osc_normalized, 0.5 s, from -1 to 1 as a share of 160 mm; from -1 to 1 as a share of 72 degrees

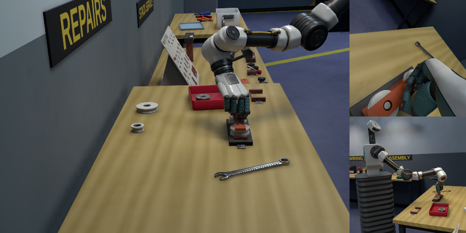R 530 -343 48, 0 0 -100, 31 95 0, 6, tips 17 31 107, 18 60 108, 7 43 74, -10 40 66, -21 39 59. Base. Camera 1541 541 534, -62 -71 -33, -75 66 -4

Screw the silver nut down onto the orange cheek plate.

[-0.012, -0.018, -0.003, -0.007, -0.002, -0.627, 1.00, 0.005, 0.065, -0.023, 0.008, -0.031, -0.026, 0.000, 0.000, -0.026, 0.001, 0.000, -0.024, 0.008, -0.002, -0.017, 0.000, 0.000, 0.000]
